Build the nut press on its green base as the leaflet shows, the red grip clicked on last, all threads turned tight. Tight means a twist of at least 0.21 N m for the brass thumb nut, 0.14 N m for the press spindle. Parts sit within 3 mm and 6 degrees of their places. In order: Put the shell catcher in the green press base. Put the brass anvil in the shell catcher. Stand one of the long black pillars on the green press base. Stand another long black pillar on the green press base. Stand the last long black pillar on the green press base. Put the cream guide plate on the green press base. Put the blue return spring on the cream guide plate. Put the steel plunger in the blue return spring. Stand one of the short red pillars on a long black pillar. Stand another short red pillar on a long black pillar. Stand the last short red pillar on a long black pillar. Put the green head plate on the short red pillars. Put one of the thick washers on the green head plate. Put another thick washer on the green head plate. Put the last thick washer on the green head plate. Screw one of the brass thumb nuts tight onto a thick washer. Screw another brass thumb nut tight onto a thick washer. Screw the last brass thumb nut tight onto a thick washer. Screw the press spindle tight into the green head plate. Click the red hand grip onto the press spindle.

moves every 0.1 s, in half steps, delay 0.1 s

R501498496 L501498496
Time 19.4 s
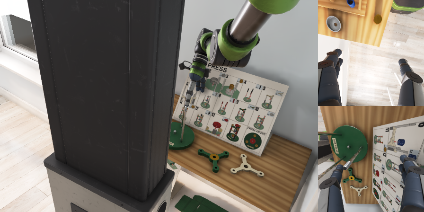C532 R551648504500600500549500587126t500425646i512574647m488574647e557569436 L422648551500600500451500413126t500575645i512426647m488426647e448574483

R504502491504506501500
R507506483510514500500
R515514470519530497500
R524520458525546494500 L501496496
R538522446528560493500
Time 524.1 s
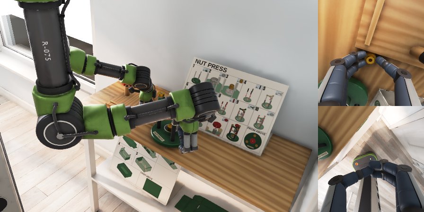C532 R532646420500600500524500403000t500496628i512504630m488505630e452597383 L502686522501600501537499593021t500520646i512480647m488483647e419594485

Lt500489496i500508498m500505498
Lt500483494i500513496m500509496
Lt500483494i500513496m500511496
Lt500485494i500513496m500511496
Li500514496
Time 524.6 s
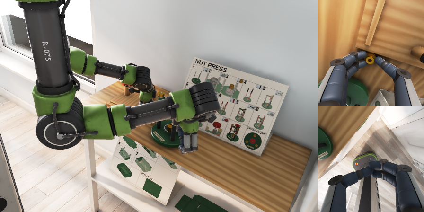C532 R532646420500600500524500403000t500496628i512504630m488505630e452597383 L502686522500600500537500593017t500517645i512481646m488484646e419594485

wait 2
L496494499
L496484499
L496468499
L498458500
L498458500
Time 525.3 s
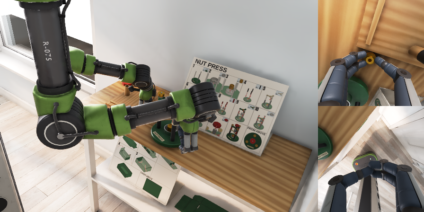C532 R532646420500600500524500403000t500496628i512504630m488505630e452597383 L502684522500600500537500593017t500517645i512481647m488484646e418595484

L498464500t500488496i500512496m500509497
L498476500t500487495i500514495m500511496
Lt500486495
hold
hold
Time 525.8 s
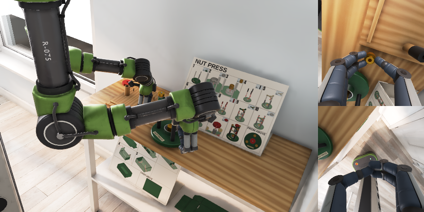C532 R532646420500600500524500403000t500496628i512504630m488505630e452597383 L501678522500600500537500593017t500517645i512481647m488484646e416595484

hold
hold
hold
hold
hold
hold
hold
hold
hold
hold
hold
hold
hold
hold
hold
hold
hold
hold
hold
hold
Lt500487495i500515494
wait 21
Rt500500501i500499500m500501500
Rt500491509i500508508m500507506
Rt500468520i500527518m500531518
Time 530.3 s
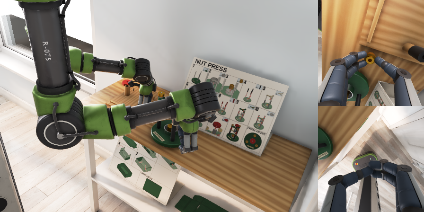C532 R532646420500600500524500403000t500496628i512504631m488506630e452597383 L501678522500600500537500593017t500517645i512481646m488484646e416595484

Rt500452520i500550518m500550518
Rt500443509i500554510m500555510
Rt500456499i500541501m500541500
Ri500523497m500523497
Rt500489497i500514496m500511497
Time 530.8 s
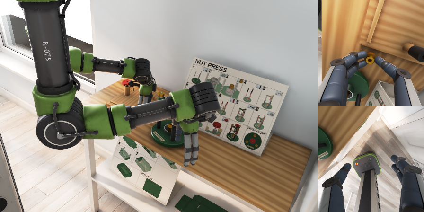C532 R532646420500600500524500403117t500432648i512564650m488567649e452597383 L501678522500600500537500593017t500517645i512481646m488484646e416595484

hold
R498498502t500504499i500499498m500497499 L498496500498500500500
R496490511505500505500t500511500i500489500m500489500 L498488500492498497500
R495482526510502510500t500511500m500488500 L498476502485498493500
R495472542517504517500t500511500i500489500m500489500 L497460504475496490500
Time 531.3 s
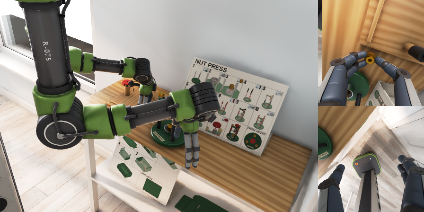C532 R532646421499600502524502403115t500433646i512565647m488566647e453597383 L502677522501600498536502593017t500517645i512481646m488484646e415595484

R493466554520504522500t500510499i500490499m500489499 L497448506468494486500
R491462561522504526500t500510500i500490500m500489500 L497436506460494485500
R491462563524504527500t500511500i500489500m500489500 L495432505456494482500
R491460563526504527500t500511500i500488500m500488500 L495430505454494482500
R491460563526504527500t500511500i500489500m500488500 L495430505455494480500
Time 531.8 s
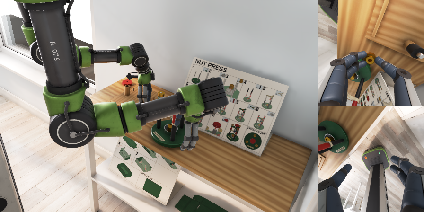C532 R530640431485598514520517404087t500447646i512551647m488551647e459597385 L501668522510597476534519592017t500517645i512482646m488484646e412596485

R491460563526506527500t500511500i500488500m500488500 L495430505455494480500
R491460563526506525500t500511500i500488500m500488500 L495430505457494480500
R491462563526506525500t500512500i500488500m500488500 L495430505457492480500
R489462563526504525500t500512500i500488500m500488500 L495430503455492478500
R491462563526504525500i500493500m500494500 L495430503455492478500
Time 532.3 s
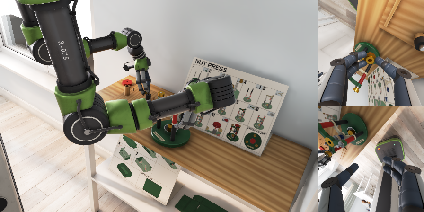C532 R528632445468589532512537408053t500464646i512534647m488534647e465596387 L501653522525582449534542584017t500517645i512482646m488484646e410596487

R489462563526504525500t500510498i500492499m500493499 L495432503455494478500
R491462563526506525500t500504500i500496500m500496500 L495432503458494476500
R489462563526506525500t500510497i500493498m500492498 L495434503458494476500
R489462563528506525500t500518494i500486496m500486496 L494434501458492476500
R491462563528504523500t500504499i500497499m500497499 L496432501456492476500
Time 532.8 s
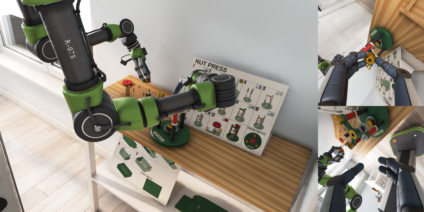C532 R526623460453573550499556417027t500478644i512522646m488522646e471595389 L501637523541555427539562568017t500517645i512482646m488484646e410596491

R491462563528504523500t500494503i500504502m500504502 L496432501456494476500
R491462563526504523500t500489504 L495432503458494474500t500488496i500515494m500511496
R489462563526506523500 L495434503458494474500
R489462563528506523500 L496434501458492474500
R489464563528506523500 L496434499458492474500
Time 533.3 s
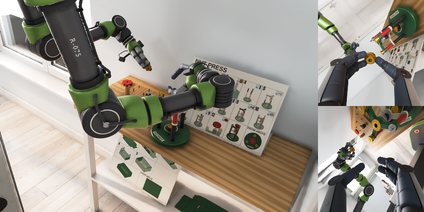C532 R524615474444553564486570430030t500476646i512523647m488523647e473595392 L501623523552522417548572550018t500518645i512482646m488484646e409595493

R489464563528506523500 L496436499460492473500
R489464563528506523500 L496440499464494475500
R489464563528506523500 L496448499469496478500
R489464561527504521500 L496462499477496484500
R490468555525504519500 L498476498484498489500
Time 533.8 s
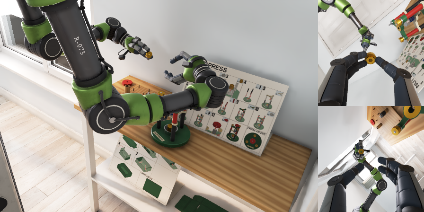C532 R522608486440532573472578444030t500476646i512523647m488523647e475594395 L500611523557493418558574534018t500518645i512482646m488485646e408595493

R492474543520504516500 L498486498
R493482529514504511500
R495488515509502506500
hold
hold
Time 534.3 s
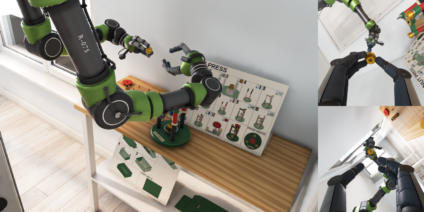C532 R521602495439516578463581455031t500476646i512524647m488523647e476593398 L500608523557485419561573529018t500518645i512482646m488485646e408595493

hold
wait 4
R488500508500502500500 L499498496
R478502520
R465506538498506500500 Lt500486495
R455508549498506498500
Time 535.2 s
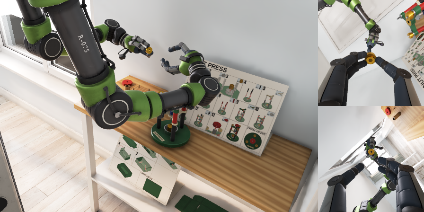C532 R519603498440515579462581456031t500476646i512524647m488523647e475594398 L500608523557485419561573529018t500518645i512482646m488485646e408596493

R452508554498508498500
R452508552
R462506542500506498500
R472504530
R483502515
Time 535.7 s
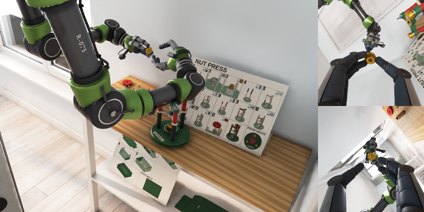C532 R511604508443516581462582457031t500476646i512524647m488523647e472594399 L500608523557485419561573529017t500518645i512482646m488485646e408596493

R491500506500502500500 L498498498
hold
R498498498
hold
hold
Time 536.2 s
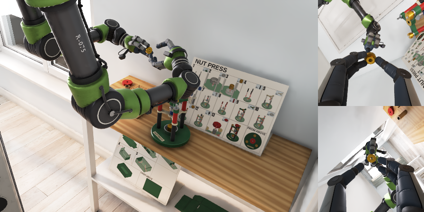C532 R509605510445517582461582457031t500476646i512524647m488523647e470594399 L500608523557485419561573529017t500518645i512482646m488485646e408596493

R490500510
R482504521500500498500
R476506530
R477506528
R479504527
R482504521
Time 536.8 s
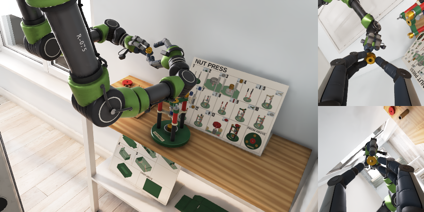C532 R506606514445517582462582457031t500476646i512524647m488523647e471594400 L500608523557485419561573529017t500518645i512482646m488485646e408596493

R485502518
R485502516
hold
hold
hold
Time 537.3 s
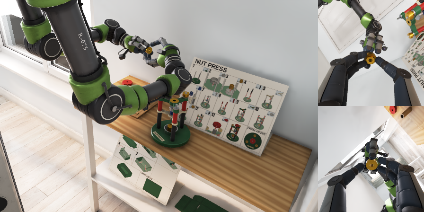C532 R503606518445517582462582457031t500476646i512524647m488523647e471594402 L500608523557485419561573529017t500518645i512482646m488485646e408596493

hold
Rt500504500i500495500m500495500
Rt500505500i500494500m500494500
Rt500505500i500494500
Rt500506500i500494500m500494500
Rt500506500i500494500m500494500
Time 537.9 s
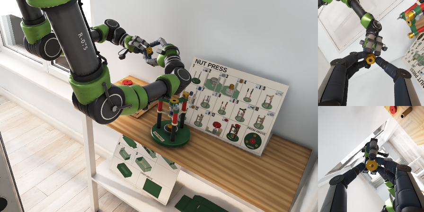C532 R503606519445517582462582457022t500479646i512518647m488519647e471594402 L500608523557485419561573529017t500518645i512482646m488485646e408596493

Rt500506499i500499499m500499499
Rt500503499i500497499m500497499
Rt500509496i500493497m500492497
Rt500514494i500487496m500487496
Rt500518492i500485494m500484494
hold
R498498498
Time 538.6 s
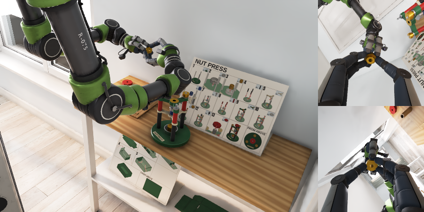C532 R503607519445517582462582457017t500482645i512516647m488517647e471594402 L500608523557485419561573529018t500518645i512482646m488485646e408596493

Rt500516494i500486495
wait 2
Lt500493498i500507498m500505498
Lt500501500i500501500m500501500
Lt500501500i500499500m500499500
Lt500503500i500497500m500497500
Lt500503500i500496500m500496500
Lt500505500i500495500m500494500
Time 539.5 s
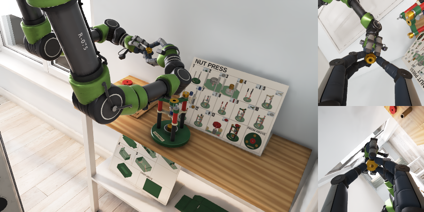C532 R503607519445517582462582457016t500483645i512516647m488517647e471594402 L500608523557485419561573529023t500521646i512480646m488482646e408596493

Li500495500m500494500
Li500498501
Lm500498501
hold
L495500503i500501500
L488502512
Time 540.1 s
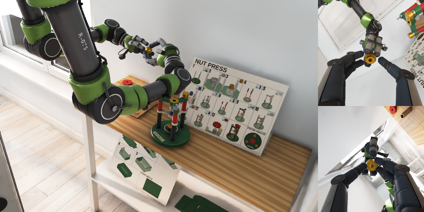C532 R503607519445517582462582457016t500483645i512516647m488517647e471594402 L500608523557485419561573529032t500525646i512476647m488476647e408596493

L479504527
L468506541
L463508550
L458510553
L463508548
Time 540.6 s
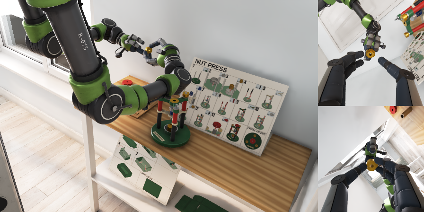C532 R503607519445517582462582457016t500483645i512516647m488517647e471594402 L495609530557484419561573529032t500525646i512476647m488476647e408595496

L469506537
L479504525
hold
hold
hold
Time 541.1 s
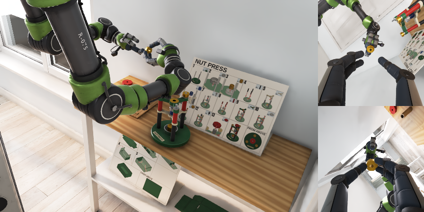C532 R503607519445517582462582457016t500483645i512516647m488517647e471594402 L490611537557485419561573529032t500525646i512476647m488476647e409594500

hold
R503500492496496497500
R507500485491494494500
R514502476484488487500
R520504469477484484500
R523504461471480479500
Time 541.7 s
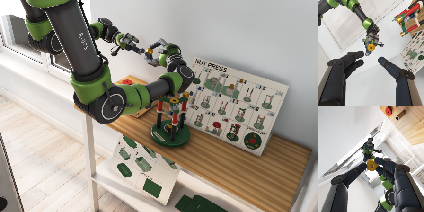C532 R504607517442524578467581451016t500483645i512516647m488517647e471594402 L490611537557485419561573529032t500525646i512476647m488476647e409594501

R526506458470478476500
R526508456468478472500
R528508456469476470500
R526508456471476470500
R526508454471476470500
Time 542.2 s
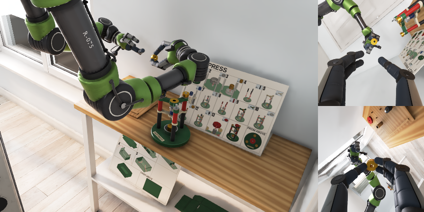C532 R509610508438550561491572431016t500483645i512516647m488517647e477592404 L490611537557485419561573529032t500525646i512476647m488476647e409594501

R526508456473476469500
R526508456473476467500
R526508456473478467500
R524508456473478467500
R524508456476478465500
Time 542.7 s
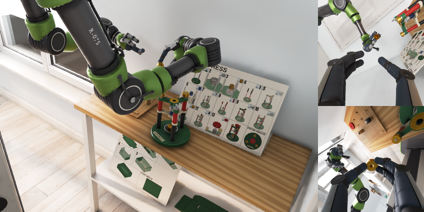C532 R516613498445575537520554419016t500483645i512516647m488517647e484589408 L490611537557485419561573529032t500525646i512476647m488476647e409594501

R524508456478476466500
R524508456480476464500
R524510456480476464500
R522512455480476462500 L498498498
R522512455482476462500
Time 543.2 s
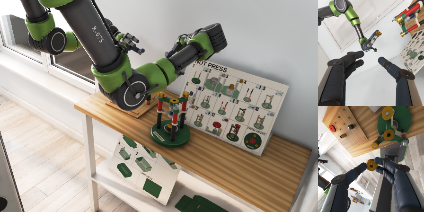C532 R521615490460590518543536417016t500483645i512516647m488517647e485588410 L490611537557485419561573529032t500525646i512476647m488476647e409594500

R522514455483476460500
R522516455485476461500
R520522455487476461500t500515494m500485494
R520528457489476461500
R519538461490480466500
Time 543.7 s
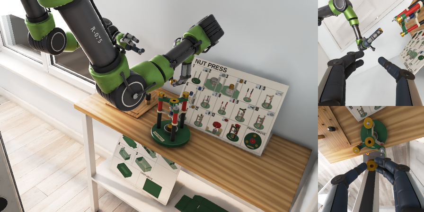C532 R526619481485599503563512424016t500483645i512516647m488517647e484588410 L490611537557485419561573529032t500525646i512476647m488476647e409594501

R516546466491484472500
R510548477495490481500
R504540487498494489500
R499526492
R499512496
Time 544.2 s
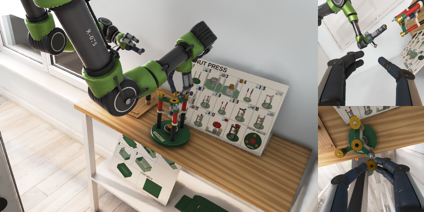C532 R529628475501600498571498430016t500483645i512516647m488516647e479591407 L490611537557485419561573529032t500525646i512476647m488476647e409594501

hold
hold
hold
R500512498500500498500
R500526500
R498536500502500498500
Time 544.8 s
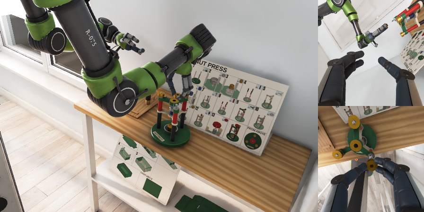C532 R530631475502600498571497430016t500483645i512516647m488516647e479591406 L490611537557485419561573529032t500525646i512476647m488476647e409594501

R498536500502500498500
R498530498
R499524496
R498514498
hold
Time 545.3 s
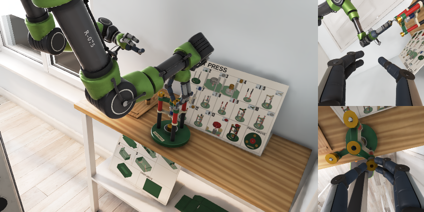C532 R530637476503600499571497430016t500483645i512516647m488516647e478591405 L490611537557485419561573529032t500525646i512476647m488476647e409594501

hold
hold
R498508498
R499514496
R499514496
hold
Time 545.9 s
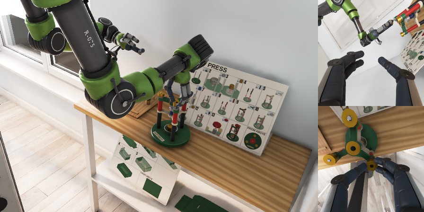C532 R529639476503600499571497430016t500483645i512516647m488516647e477592405 L490611537557485419561573529032t500525646i512476647m488476647e409594501

R498502498
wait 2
R498500498502504502500
R498500498503512507500
R498500498503544505500t500514495i500485494
R500500498502576502500
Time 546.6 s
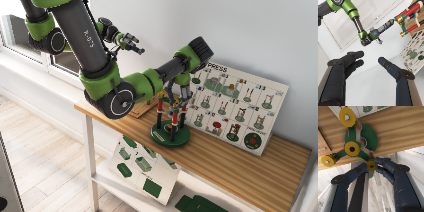C532 R530640476502600499570498428016t500483645i512516647m488516647e477592405 L490611537557485419561573529032t500525646i512476647m488476647e409594501

R498500498502600500500
R498500498502610500500
R498500498502614500500
R498500498502616500500
R498500498502616500500
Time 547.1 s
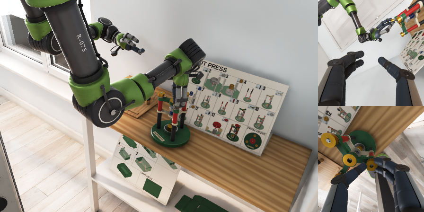C532 R530640475500600499513499401016t500482645i512515646m488516646e470594399 L490611537557485419561573529032t500525646i512476647m488476647e409594501

R498500498502610498500
R498500498502580498500
hold
R498500500500518498500
hold
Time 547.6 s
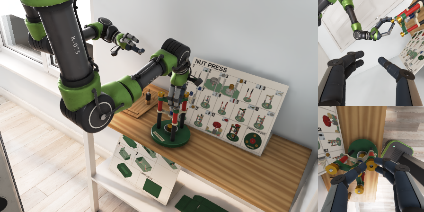C532 R530640475500600500450500414016t500482645i512515646m488516646e465596396 L490611537557485419561573529032t500525646i512476647m488476647e409594501

hold
hold
R498500500500494500500t500508498i500493498m500493498
R498502498500484500500t500499500i500499500m500499500
R498502498500452500500t500498500i500501500m500501500
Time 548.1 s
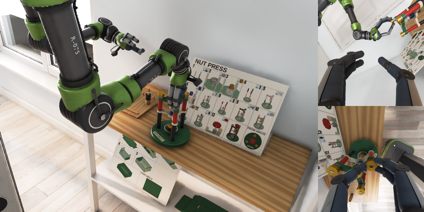C532 R530640475500600500448500415017t500482645i512515646m488516646e464596396 L490610537557485419561573529032t500525646i512476647m488476647e409594501

R498502498500420500500t500497500i500503500m500503500
R498502500500394500500t500497500i500504500m500504500
R500500500502384500500m500504500
R498498500502382500500
R500496498502382500500i500502500m500502500
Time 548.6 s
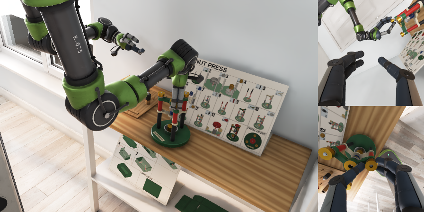C532 R530640475500600499507499400026t500477646i512520647m488520647e470594399 L490611537557485419561573529032t500525646i512476647m488476647e409594501

R498496498502380500500
R498498498502380500500
R498498500500380502500
R498498498500388502500
R498496498500420502500
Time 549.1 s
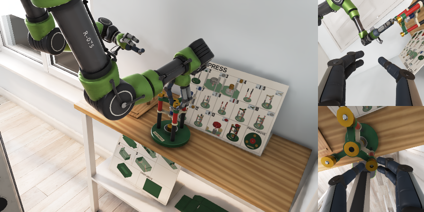C532 R529640475501600500574500433027t500477646i512521647m488521647e478591405 L490611537557485419561573529032t500525646i512476647m488476647e409594501

hold
R498498498500484500500
hold
hold
hold
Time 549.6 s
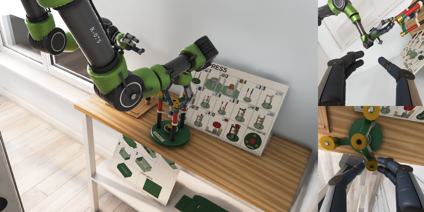C532 R529640475500600500593500463027t500477646i512521647m488521647e482589410 L490611537557485419561573529032t500525646i512476647m488476647e409594500

R500498498500502500500t500506500i500494500m500495500
R500498498500504500500
R498498498500508500500t500506500m500495500
R498498498500516500500t500502500i500499500m500499500
R498500498500546500500t500507497i500495498m500495498
